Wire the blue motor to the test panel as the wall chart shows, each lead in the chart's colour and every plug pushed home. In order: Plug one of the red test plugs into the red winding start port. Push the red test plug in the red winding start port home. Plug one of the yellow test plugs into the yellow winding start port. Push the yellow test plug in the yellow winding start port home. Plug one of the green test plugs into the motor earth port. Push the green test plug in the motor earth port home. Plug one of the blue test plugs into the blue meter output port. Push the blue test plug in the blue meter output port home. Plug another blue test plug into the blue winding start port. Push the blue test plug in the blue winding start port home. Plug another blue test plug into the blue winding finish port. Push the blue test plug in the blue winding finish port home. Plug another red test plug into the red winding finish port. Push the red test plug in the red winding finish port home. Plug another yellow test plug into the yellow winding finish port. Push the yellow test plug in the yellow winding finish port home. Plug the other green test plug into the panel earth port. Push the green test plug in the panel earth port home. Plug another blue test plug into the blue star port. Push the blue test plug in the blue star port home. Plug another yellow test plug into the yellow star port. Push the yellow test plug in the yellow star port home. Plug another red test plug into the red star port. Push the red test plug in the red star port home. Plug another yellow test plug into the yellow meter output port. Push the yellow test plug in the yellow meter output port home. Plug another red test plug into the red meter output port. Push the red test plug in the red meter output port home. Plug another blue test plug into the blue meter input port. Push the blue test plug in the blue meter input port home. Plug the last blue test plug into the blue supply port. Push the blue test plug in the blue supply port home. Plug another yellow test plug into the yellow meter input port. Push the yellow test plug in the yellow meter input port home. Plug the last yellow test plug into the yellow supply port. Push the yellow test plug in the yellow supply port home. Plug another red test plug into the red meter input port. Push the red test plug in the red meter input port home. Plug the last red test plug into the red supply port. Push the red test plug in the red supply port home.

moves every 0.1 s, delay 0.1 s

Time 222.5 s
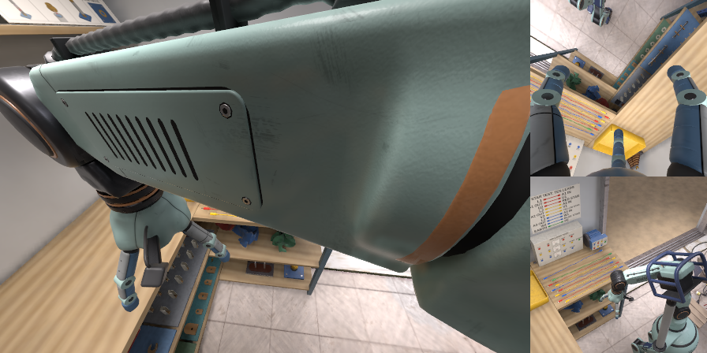C541 R463578286500600501400500501142t500418647i571541647m429541647e540516245 E501539

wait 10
B501501500
B503504499
B506508498
B509512498
B512516498
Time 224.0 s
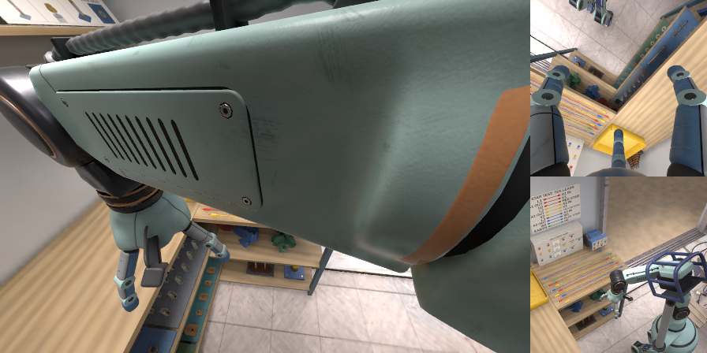C541 R463578286500600501400500501142t500418647i571541647m429541647e540516246 E501539

B515519497
B518522496
B520525495
B522529494
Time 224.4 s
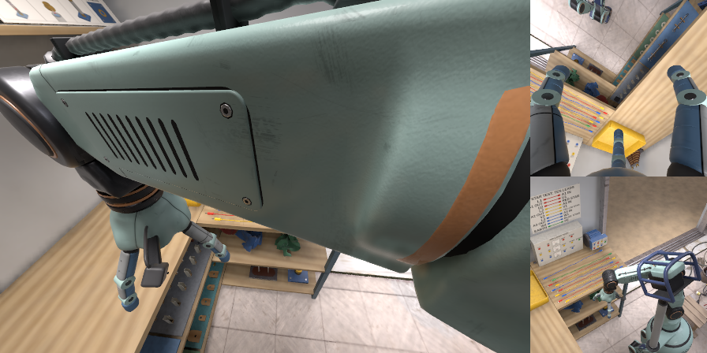C541 R463578286500600501400500501142t500418647i571541647m429541647e540516245 E501539

B524531494
B526533494
B527534494
B528537493
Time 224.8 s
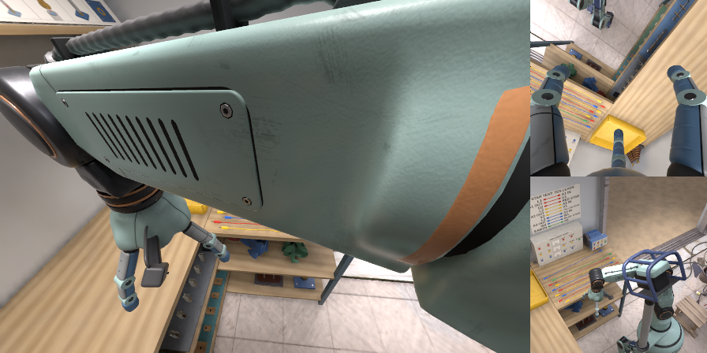C541 R463578286500600501400500501142t500418647i571541647m429541647e540516245 E501539

B529537493
B529538493
B529538493
B529538493
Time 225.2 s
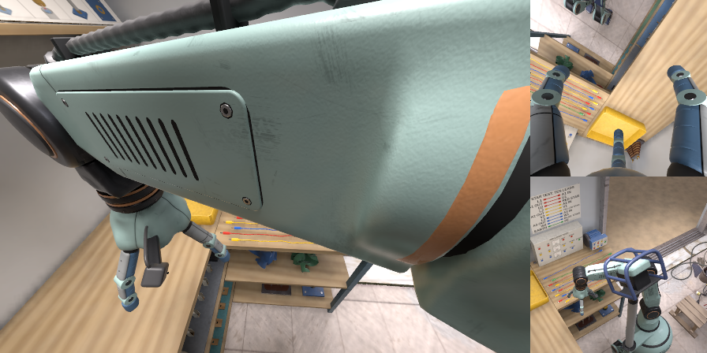C541 R463579286500600501400500501142t500418647i571541647m429541647e541516245 E501539

B529536493
B529536493
B527534494
B525533494
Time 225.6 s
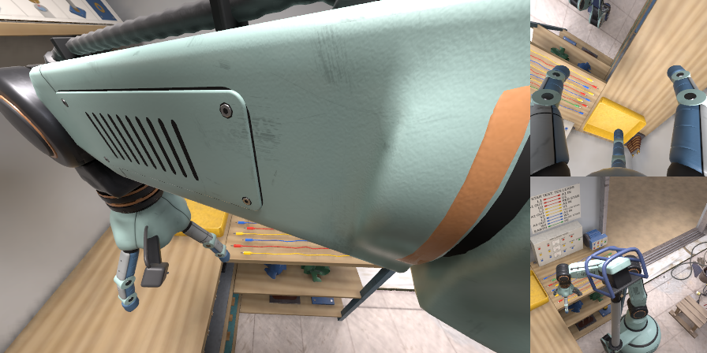C541 R463578286500600501400500501142t500418647i571541647m429541647e540516245 E501539

B523531495
B522529495
B520525495
B518522496
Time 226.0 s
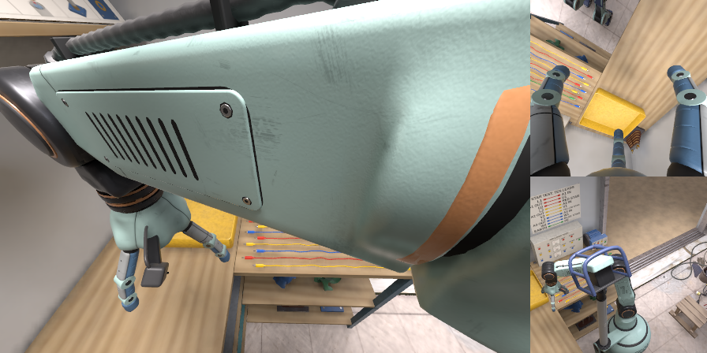C541 R463578286500600501400500501142t500418647i571541647m429541647e541515245 E501539

B515519497
B512515497
B509512497
B506508498
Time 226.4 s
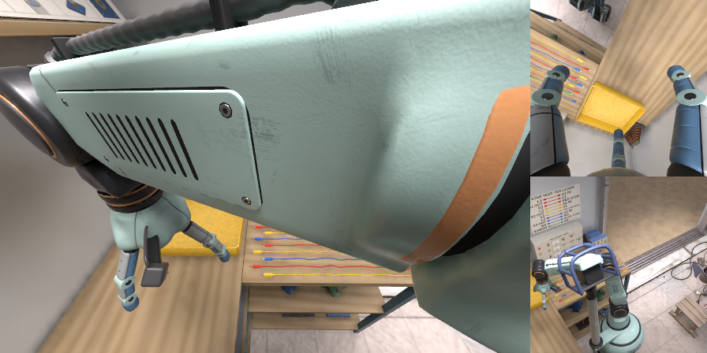C541 R463578286500600501400500501142t500418647i571541647m429541647e541516245 E501539

B503504500
hold
hold
hold
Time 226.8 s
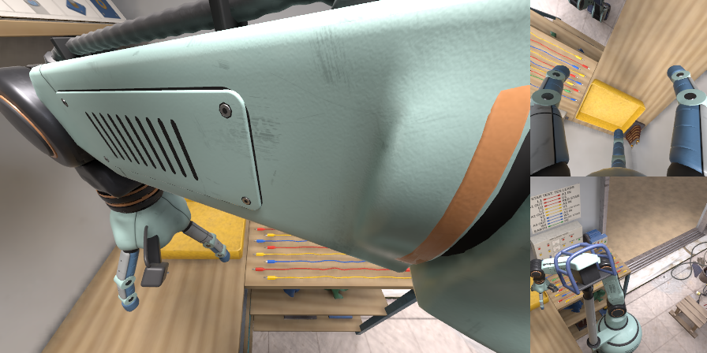C541 R463578286500600501400500501142t500418647i571541647m429541647e540516245 E501539

hold
hold
E490496
E465487
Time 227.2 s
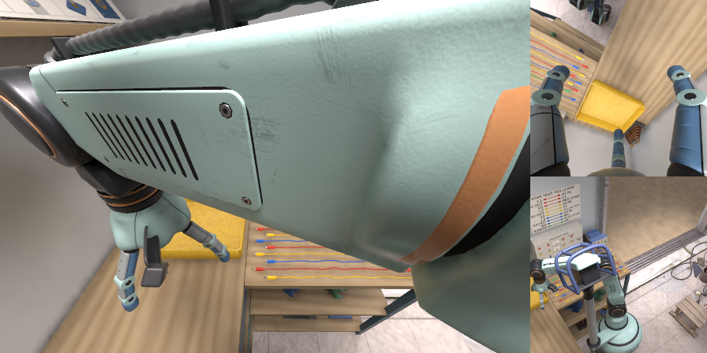C541 R463578286500600501400500501142t500418647i571541647m429541647e540516245 E501539

E435477
E415469
E416469
E439478
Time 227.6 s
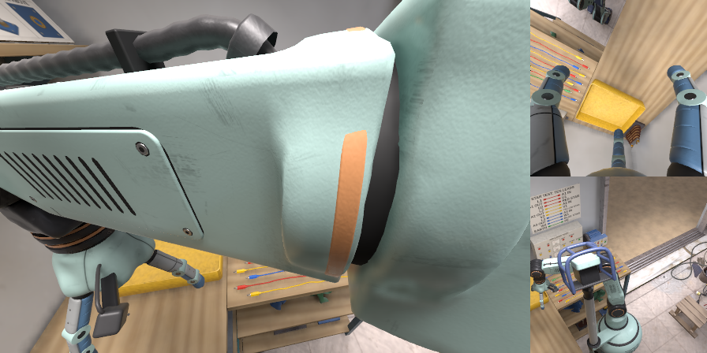C536 R451580275500600501402500479142t500418647i571541647m429541647e535517253 E488535

hold
hold
hold
hold
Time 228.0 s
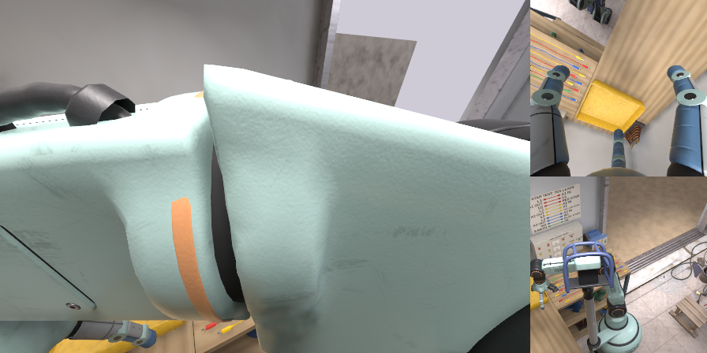C532 R441582263499600500409500459142t500418647i571541647m429541647e529519259 E476531

hold
hold
R499502509500505501500t500502500i498499500m502499500
R499503520500511502500t500512500i490494500m510494500
R499506534500519503500i490494500m510494500
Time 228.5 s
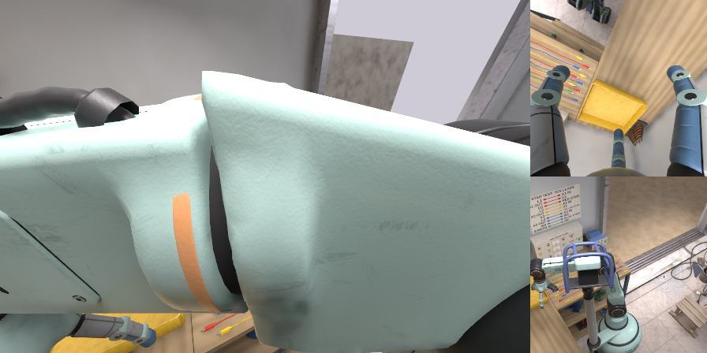C532 R441583266498600500407499464142t500419647i569540647m431540647e529519259 E476530

R499508546500525504500t500510499i491495499m509495499
R500509555500529505500t500507499i491495499m509495499
R503509560501532506500t500506500i490495500m510495500
R507509561501533506500t500506500i489494500m511494500
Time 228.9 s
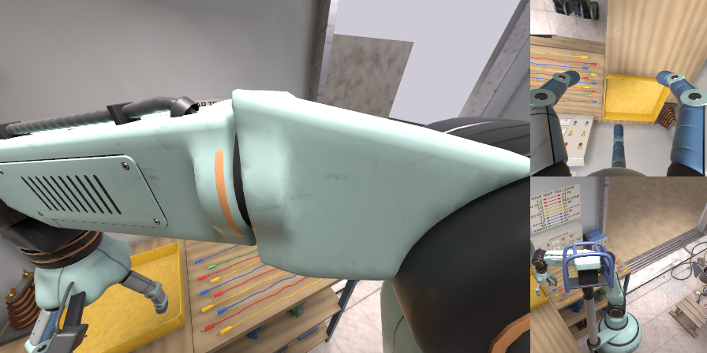C532 R441586287492600501400492501115t500433646i556533646m444533646e529520262 E476530

R511509561501533507500t500506500i489494500m511494500
R515508561502533507500t500507500i490494500m510494500
R519507561502533506500t500508500i490494500m510494500
R524506561502533506500t500508500i490494496m510494496
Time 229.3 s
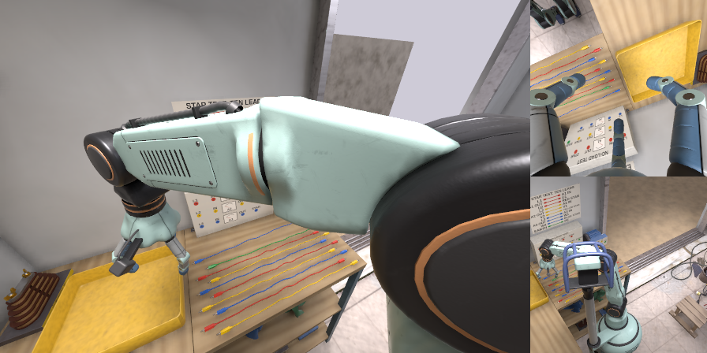C532 R446590313485599508414483548091t500441646i544526647m456526647e531520266 E476530

R527506560502532507500t500509500i490494492m510494492
R531505558503532507500t500509500i489494488m511494488
R535504557503532507500t500510499i489494490m511494490
R539503555503531507500t500512493i490494493m510494493
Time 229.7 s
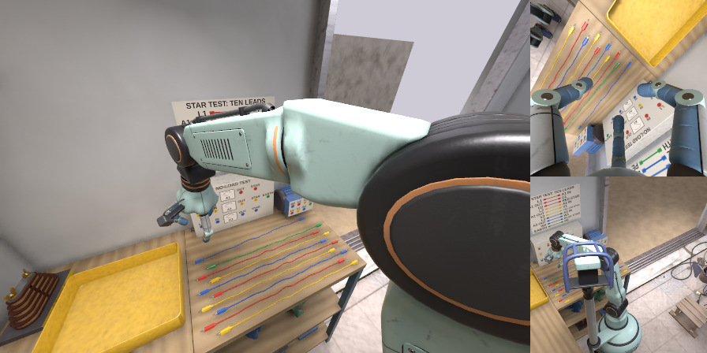C532 R458592340481597518449475582063t500452646i531518637m469518637e533520269 E476530

R542503553503531507500t500512490i491494497m509494497
R545502550504531507500t500512488i491495499m509495499
R549501548504531507500t500511492i495497500m505497500
R551499543504529507500t500508496i495497500m505497500
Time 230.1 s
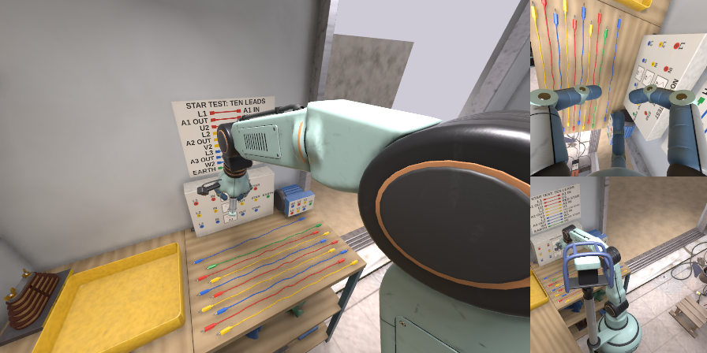C532 R477593363481593530494468595036t500467635i520512633m480512633e535521271 E476530

R553499540505528507500t500507499i496498500m504498500
R555499537505528507500t500505500
R557498535505528507500t500505500
R560496532506528507500t500502499i499499499m501499499
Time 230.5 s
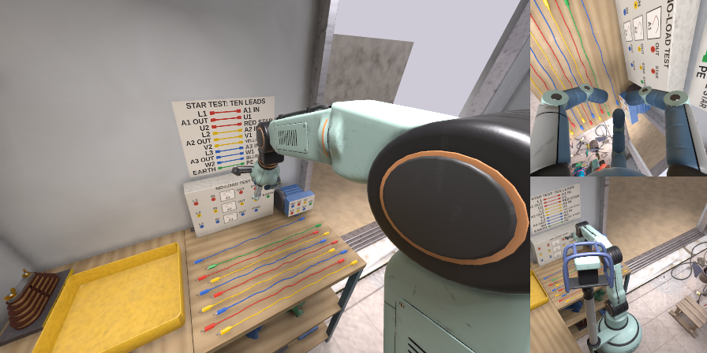C532 R501592381486589543538465586024t500476633i516509633m484509633e538521273 E476530

R561496528506527507500t500504498i497498498m503498498
R562495523506527507500t500505500i500499500m500499500
R563495521507526507500t500502500i498499499m502499499
R562494517507525507500t500503501i501501501m499501501
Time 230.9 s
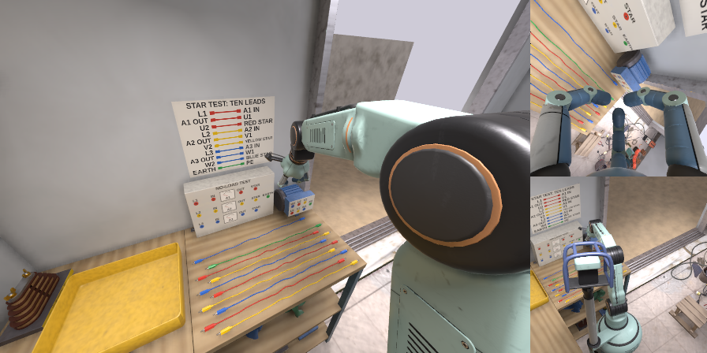C532 R528590393495584554572466560019t500481632i514508632m486508632e542521274 E476530

R557494514506523506500
R543496510505517504500
R528498506504511502500
R514499503502506501500
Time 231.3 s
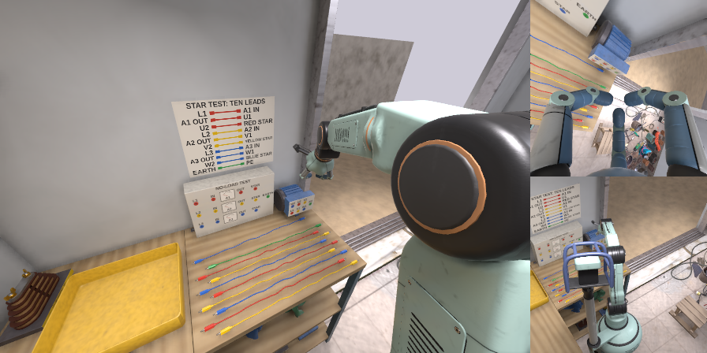C532 R550588398504579561589469534018t500483633i515509633m485509633e544521275 E476530

hold
hold
hold
R500501500
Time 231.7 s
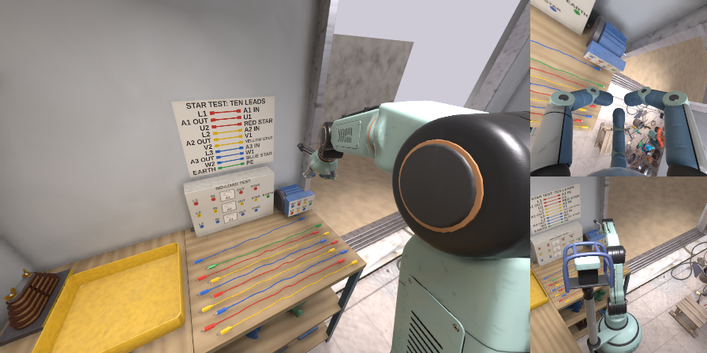C532 R552588399506579561590470531018t500483633i515509633m485509633e545521275 E476530

R500505499e500505500
R500511499e500512500
R500516499e500519500
R501517499500500500500e500522500
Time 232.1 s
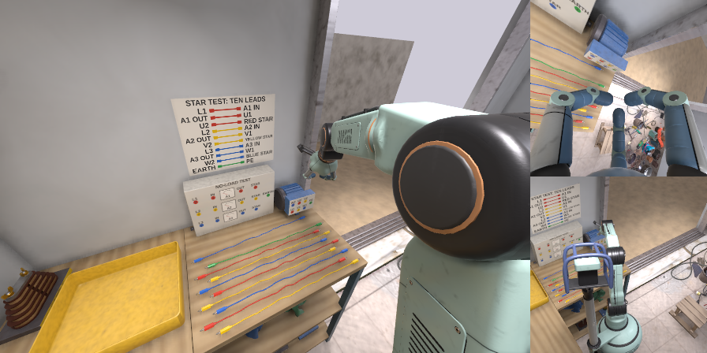C532 R552588398506579561590469531018t500483633i515509633m485509633e545520275 E476530

R500522500e500523500
R500526501e500523501
R500525501e500522501
R500521500e500521500
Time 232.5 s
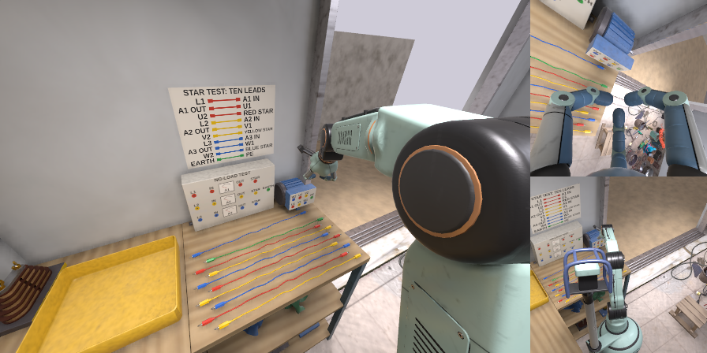C532 R553589398506579561590469531018t500483633i515509633m485509633e545520275 E476530

R500519500e499520500
R500520500e499520500
R500519500e499520500
R499520500e499520500
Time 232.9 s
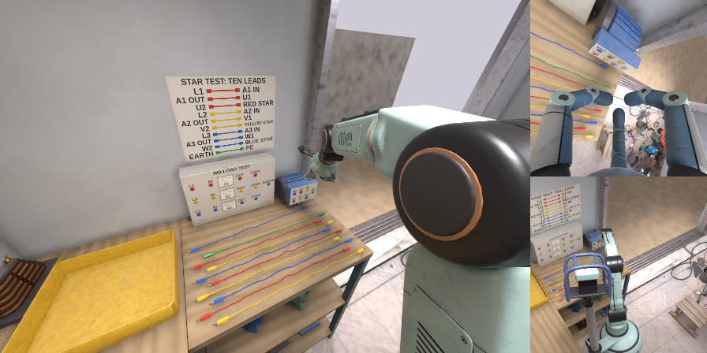C532 R553589398506579561590469531018t500483633i515509633m485509633e545521274 E476530

R499521501e499520501
R500521501e499520501
R500520501e499520501
R500520500e498520500
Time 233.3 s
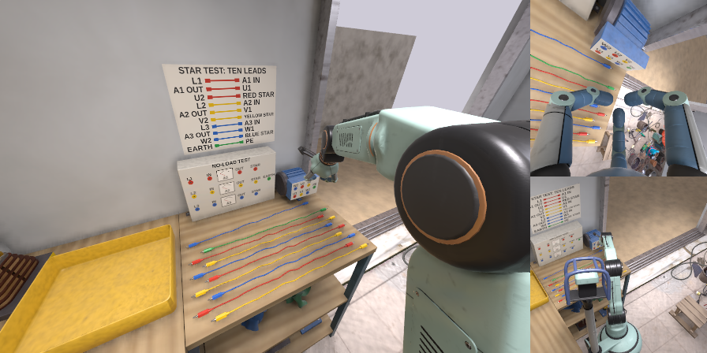C532 R553590397506579561590469531018t500483633i515509633m485509633e545521274 E476530

R500521500e498520500
R500521500e498520501
R500520501e498521501
R500521501e497521501
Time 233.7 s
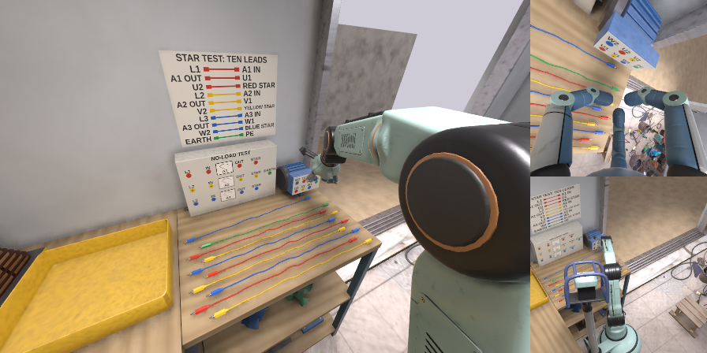C532 R554590395506579561590469531018t500483633i515509633m485509633e545521272 E476530

R499521500e497521500
R499519500e497521500
R500519500e497521500
R500519500e497521500
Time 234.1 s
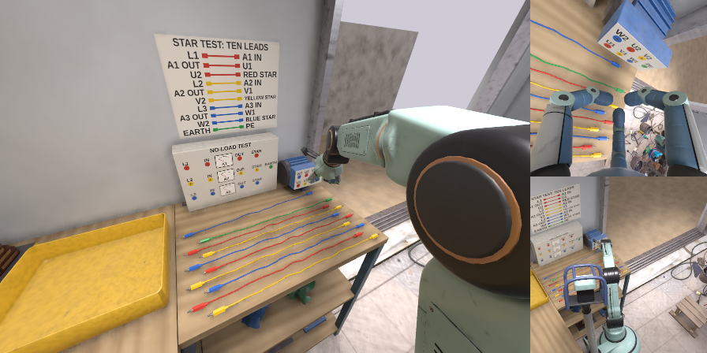C532 R555589393506579561590469531018t500483633i515509633m485509633e545520270 E476530

R500518500e497520499
R501517499e496520499
R501513499e497519498
R500509499e497514498
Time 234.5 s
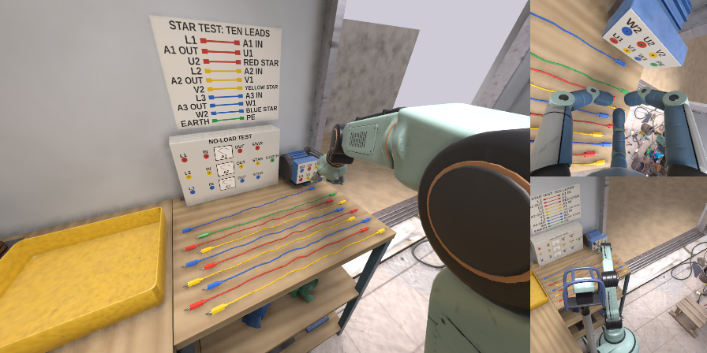C532 R556587389506579561590469531018t500483633i515509633m485509633e545519266 E476530

hold
hold
hold
hold
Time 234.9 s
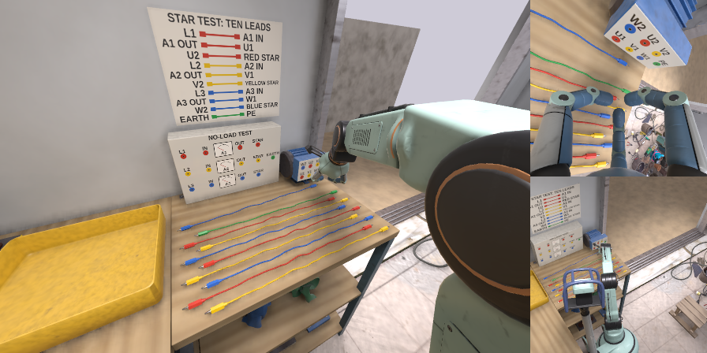C532 R557585388506579561590469531018t500483633i515509633m485509633e545520265 E476530

hold
R501500500500505500500
R502499501500510500500
R503501502500517500500
R505505503500524500500
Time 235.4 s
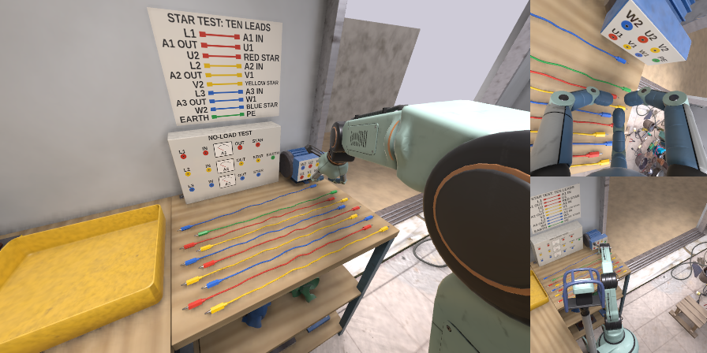C532 R557585388510579561592469524018t500483633i515509633m485509633e544520265 E476530

R506511504500529499500
R507518505500531499500
R508523505501532499500
R508526505501531499500
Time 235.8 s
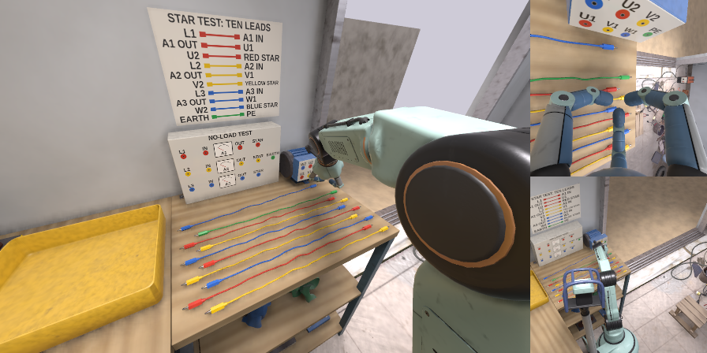C532 R561590390534579551594469486018t500483633i515509633m485509633e543523273 E476530

R507526504500530500500
R505523503500527500500
R503517501500520499500
R502511500500513499500
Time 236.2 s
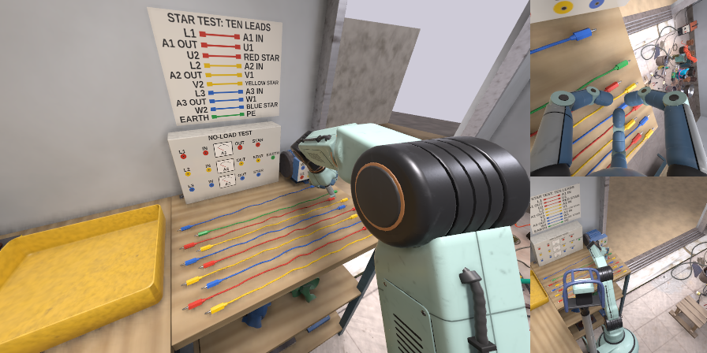C532 R564600391552579532579469447018t500483633i515509633m485509633e541530287 E476530

R501505500500507500500
hold
hold
hold
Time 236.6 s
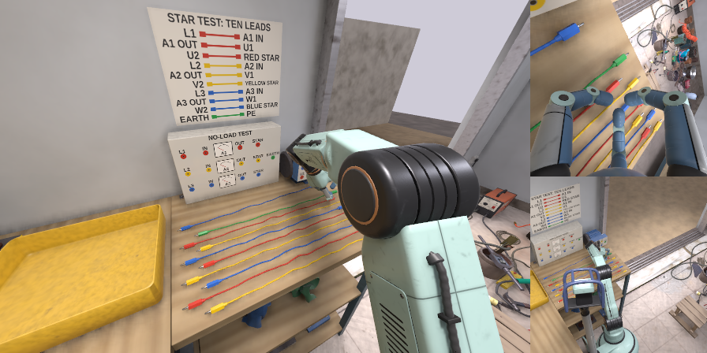C532 R565603391556579525571469437018t500483633i515509633m485509633e540533291 E476530

R504506503
R508512506
R512517508
R513519507
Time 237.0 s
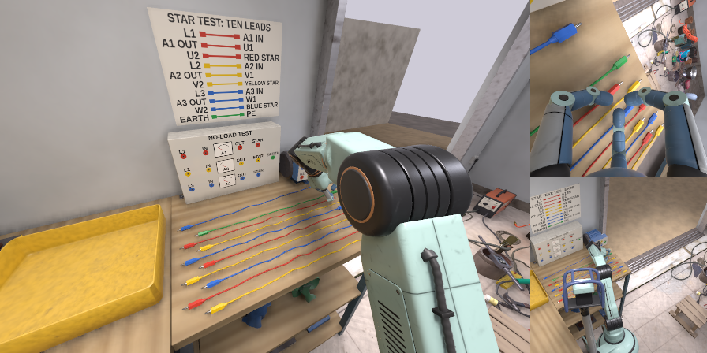C532 R567607393556579525571469437018t500483633i515509633m485509633e541534293 E476530

R510518505
R505515503
R502511501
R501507501500501500500
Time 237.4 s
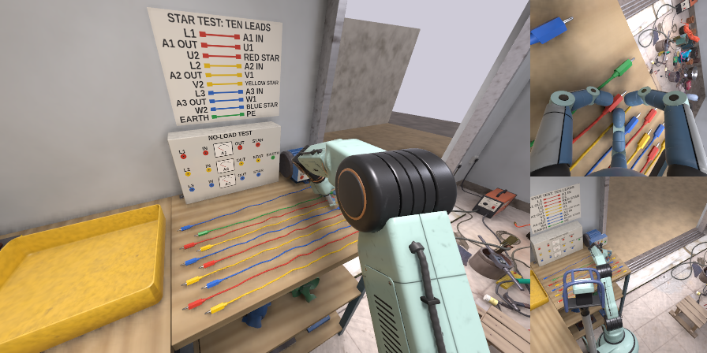C532 R571614395556579525571469437018t500483633i515509633m485509633e542537296 E476530

Rt500499500
R501504500
R501504500m499499500
Rm498499500
Rt500504501i496497500m503497500
hold
